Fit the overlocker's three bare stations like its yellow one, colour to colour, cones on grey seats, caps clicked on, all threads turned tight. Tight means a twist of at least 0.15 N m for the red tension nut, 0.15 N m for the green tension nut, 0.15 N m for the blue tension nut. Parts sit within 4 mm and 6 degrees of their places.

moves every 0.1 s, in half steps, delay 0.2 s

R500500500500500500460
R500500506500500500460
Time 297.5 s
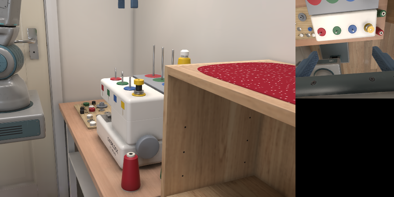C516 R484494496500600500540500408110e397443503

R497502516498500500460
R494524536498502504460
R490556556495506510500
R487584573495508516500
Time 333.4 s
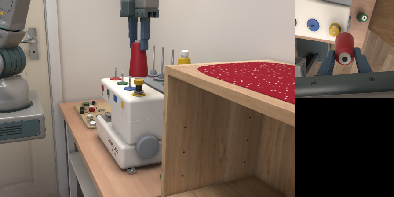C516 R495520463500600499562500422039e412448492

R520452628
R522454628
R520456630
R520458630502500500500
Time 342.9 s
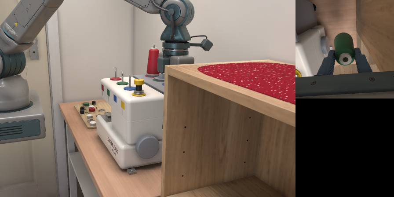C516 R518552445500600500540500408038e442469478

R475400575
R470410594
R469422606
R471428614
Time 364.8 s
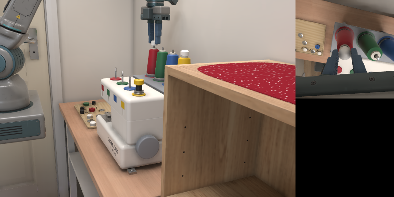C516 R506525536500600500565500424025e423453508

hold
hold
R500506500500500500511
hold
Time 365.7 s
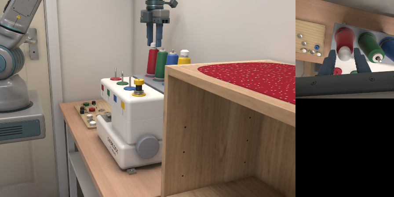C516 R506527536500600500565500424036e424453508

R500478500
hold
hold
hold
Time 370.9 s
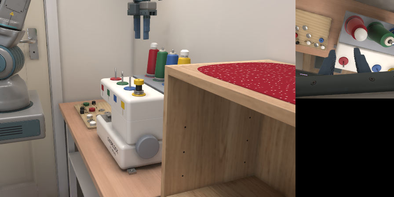C516 R491522538500600500570500428036e410447508

R405594512500478500500
R413602513500478500500
R419608513500478502500
R423612511500478502500
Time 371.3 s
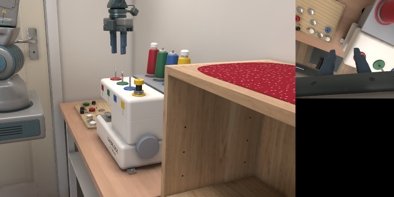C516 R470538541501600500581499441036e396443508

R429616510500478502500
R437618510500478500500
R445624509500480500500
R458626505500484500500
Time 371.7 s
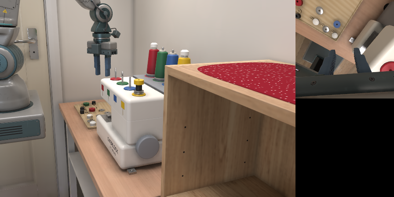C516 R454560543500600500589500454036e397444509

R470626504
R482616505
R490598503
R496572500
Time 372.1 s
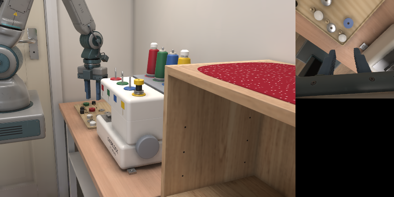C516 R445585544500600500593500464036e414449516

R498546498
R500526498
hold
hold
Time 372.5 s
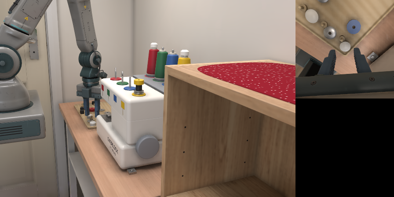C516 R443601545500600500593500463036e427458527

hold
hold
R502506502
R502514502
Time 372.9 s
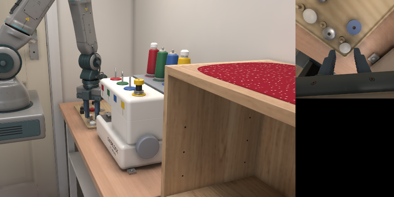C516 R444602544500600500593500463036e427458527

R502524502
R502530500
R500526500
R500518500
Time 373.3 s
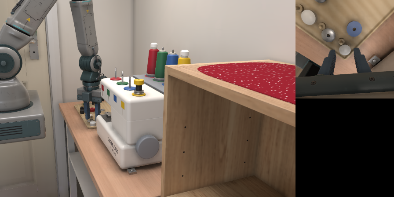C516 R444605545500600500593500463036e430461531

R500508500
hold
hold
hold
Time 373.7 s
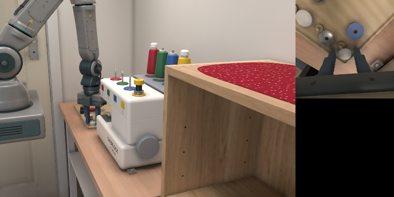C516 R444608545500600500593500463036e432463533

R500500500500500500464
hold
hold
hold
R500490500
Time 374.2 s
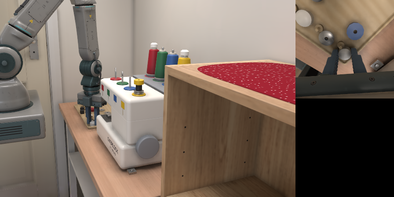C516 R444608545500600500593500463025e432463533

R500474500
R500448500
R500418500
R500394500
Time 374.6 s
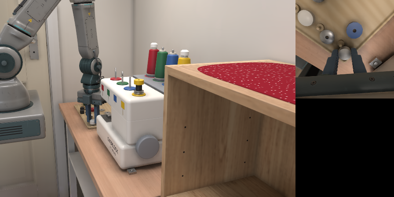C516 R444605545500600500593500463025e430462531

R500384498
R506382496
R516384495
R533384488500504502500
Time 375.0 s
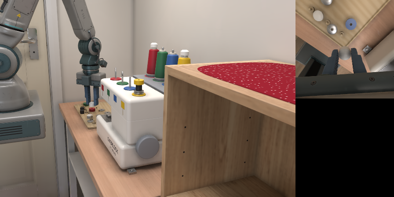C516 R444585545500600500593499463025e416450517

R551386481500510502500
R570392474500516500500
R588402467500520500500
R601410462500524500500
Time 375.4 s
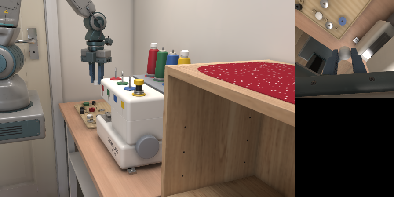C516 R453559541500600500591500458025e395443508

R609416457500524500500
R609418457500524500500
R609418457500524500500
R611420457500524500500
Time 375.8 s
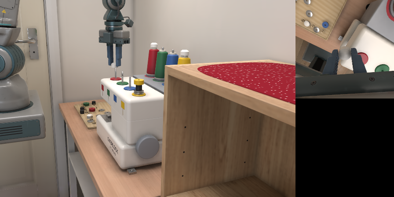C516 R474542534500600500583500444025e400444506

R611420457500524500500
R609422459500524498500
R607426459498524498500e577530485
R599446462498520498500e579534485
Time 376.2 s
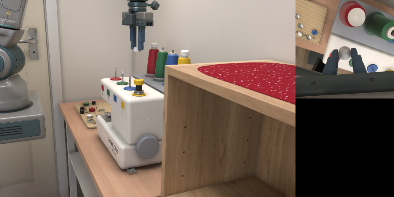C516 R495525526499600500573501431025e412448505

R586478467500514500500e573536489
R559506480
R529522492
R506522498
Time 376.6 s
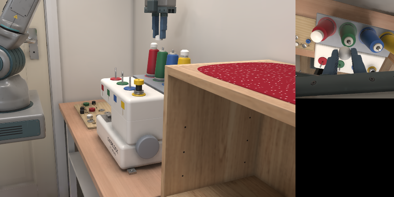C516 R511518519499600500565501424025e424453502

hold
hold
hold
R502506500
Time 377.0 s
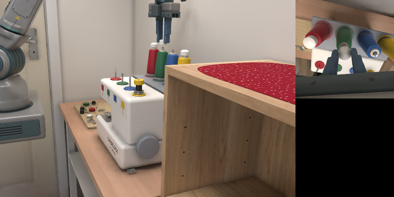C516 R513522519500600500565500424025e427455502

R502510500
R502514500
R500514502
R500518502
R500520500
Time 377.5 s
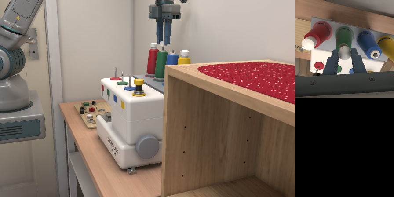C516 R513523519500600500565500424025e428455502

R500514500
hold
hold
R500504500500500500511
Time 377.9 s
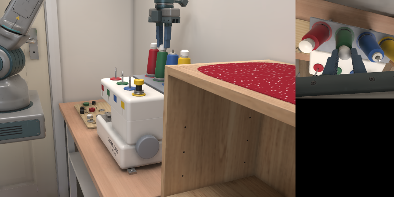C516 R513526519500600500565500424025e428455502

hold
R500504500
hold
R500490500
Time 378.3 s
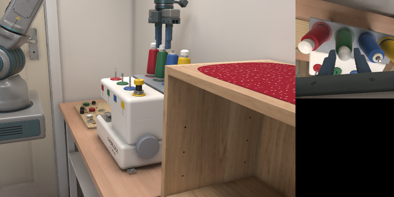C516 R513527519500600500565500424036e428455502

R500474500
R500470500
R500480500
R500492500
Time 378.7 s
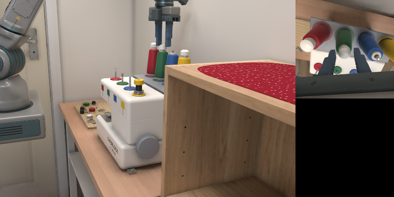C516 R513524519500600500565500424036e428455502

hold
hold
R500500500500500500464
hold
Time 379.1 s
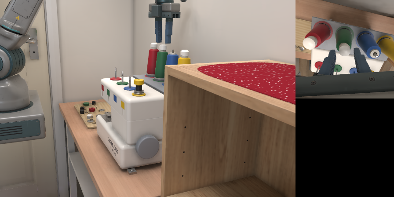C516 R513522519500600500565500424036e427455502

hold
hold
R500502500
R500508500
R500514500
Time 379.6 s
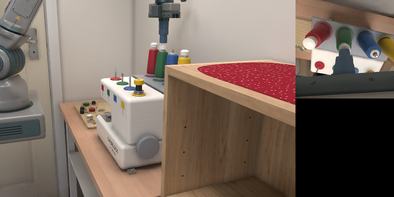C516 R513522519500600500565500424000e427455502

R500520500
R500522500
R500528500
R500534500
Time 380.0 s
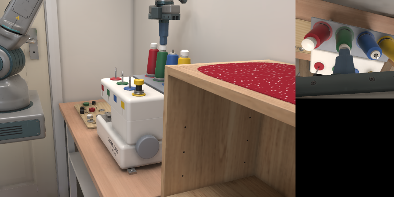C516 R513524519501600500565500424000e427455502

hold
hold
R500524500
R500514500
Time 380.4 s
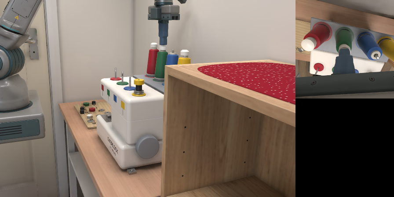C516 R513524519502600500565499424000e427455502

R500504500
R500496500500500502536
R500494500
hold
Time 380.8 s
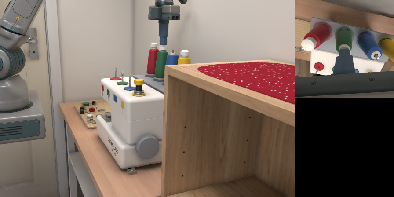C516 R513524519500600500565500424000e427455502

hold
R500502500
R500514500
R500524500
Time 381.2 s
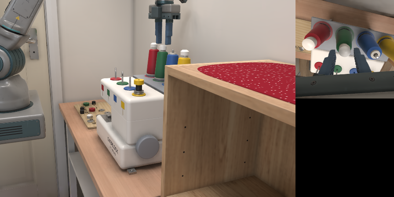C516 R513523519500600500565500424036e427455502

R500520500
R500508500
hold
R500500500500500500464
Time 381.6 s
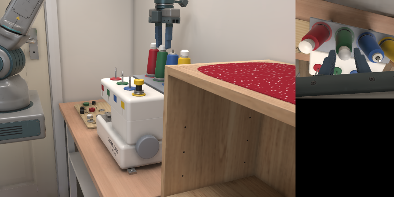C516 R513527519500600500565500424036e428455502

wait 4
R500498500
hold
hold
R500498500500500500511
hold
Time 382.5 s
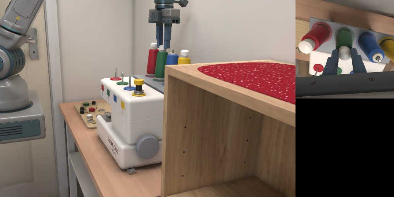C516 R513526519500600500565500424025e428455502

hold
hold
R500492500
R500476500
R483460509500498500500
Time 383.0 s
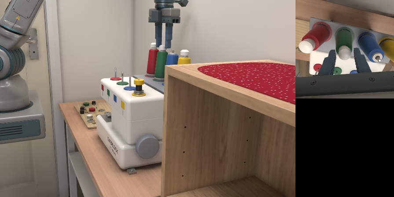C516 R513526519500600500565500424036e428455502

R456452527500494500500
R425468547500488500500
R402502562500482500500
R396540566500476500500
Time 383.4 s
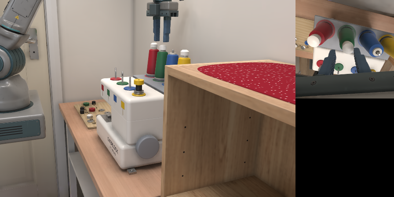C516 R508519522500600500567500426036e420451504

R398564566500474500500
R406580560500474500500
R410590556500474502500
R416596555500474502500
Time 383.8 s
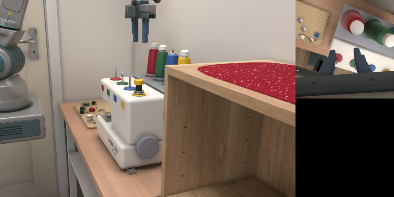C516 R488527535501600500578499438036e406446506

R418600553500474500500
R423604551500474500500
R421604549502474500500
R423604549502474502500
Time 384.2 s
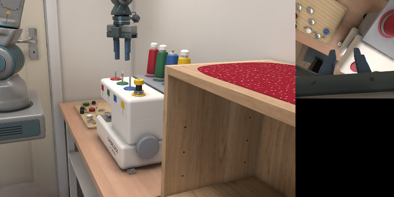C516 R471546546500600499588499453036e404445509

R423602549500474500500
R423604551500474500500
R423604551500474500500
R425604549500474500500
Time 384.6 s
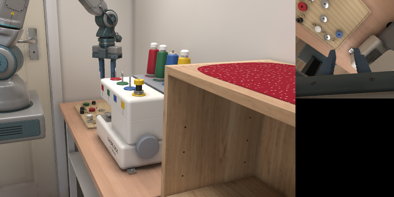C516 R455567555500600500595500469036e410447514

R429604546500476500500
R442600536502482500500
R458590525502490500500
R477570515
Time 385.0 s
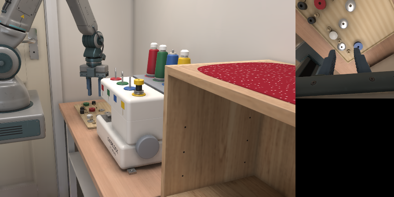C516 R442586564500600499599500485036e418452524

R492546505
R500524500
R502510498
R500502500
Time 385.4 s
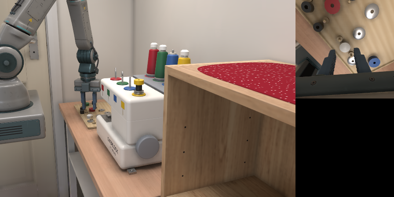C516 R436601567500600500599500489036e424460538

hold
hold
R500506500
R500514500
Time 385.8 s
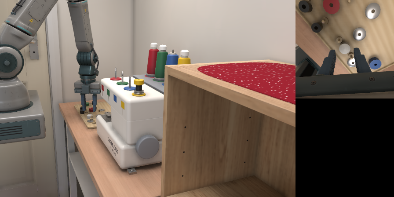C516 R436602567500600500599500489036e424461538

R500526500
R500530500
R500526500
R500518500
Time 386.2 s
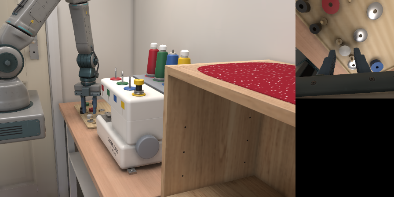C516 R436605567500600500599500489036e425462540

hold
R500504500
hold
hold
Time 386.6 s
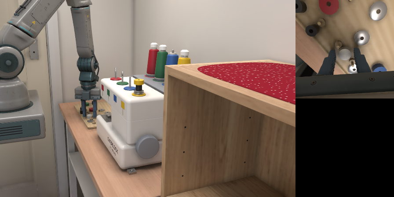C516 R436608567500600500599500489036e426465544

R500500498500500500464
hold
hold
hold
R500490500
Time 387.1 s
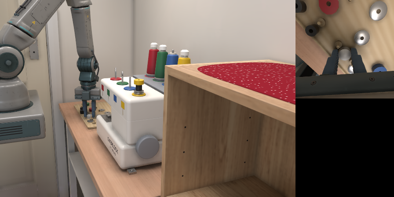C516 R436609567500600500599500489025e426465544

R500474500
R504448496
R511420489
R524398473500504502500
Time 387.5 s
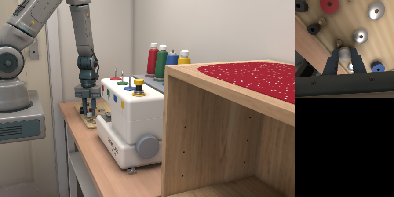C516 R436605567500600500599500489025e426464542

R539390454500512502500
R554392439500520500500
R561394430500524500500
R565394426500524500500
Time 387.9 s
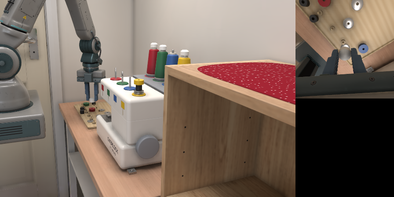C516 R444583559500600500598500482025e416451519

R565394426500524500500
R567394426498524500500
R567396426498524500500
R571400426500524502500
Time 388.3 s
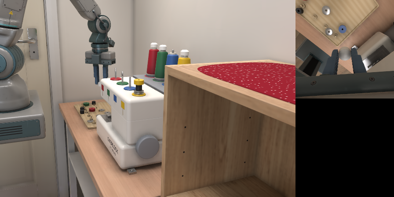C516 R455564547500600501595500468025e405445510

R575404427500524500500
R583408429500524500500
R589414429498524500500
R597420430498524500500
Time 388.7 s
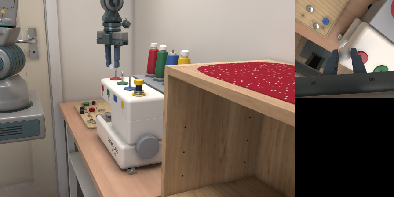C516 R469544532500600501588500453025e397443506

R602428432498524500500
R608434435500524500500
R612440437500524500500
R616446439500524500500
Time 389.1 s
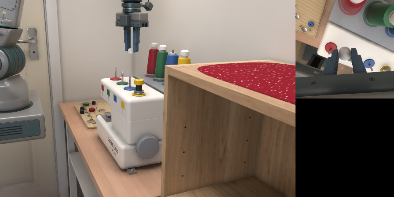C516 R488528519500600500579500439025e404445503

R616450441498524498500
R606470447498520498500
R587498455500512498500e582548477
R558522472500506500500
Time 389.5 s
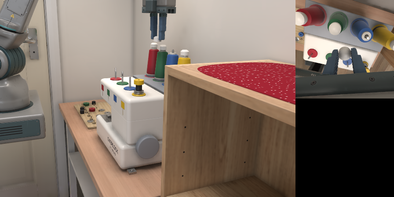C516 R511517507500600500568500427025e421452499

R529530486
R508522499
R500512502
hold
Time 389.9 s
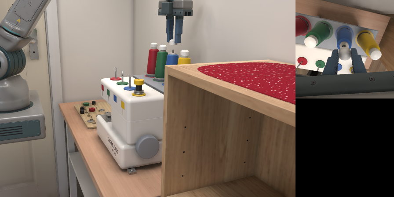C516 R521521502500600500565500424025e433459496

hold
hold
R500506500
R500512500
R500516500
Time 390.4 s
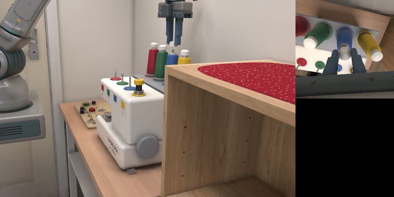C516 R521522502500600500565500424025e433459496

R500516500
R500518500
R500518500
R500512500
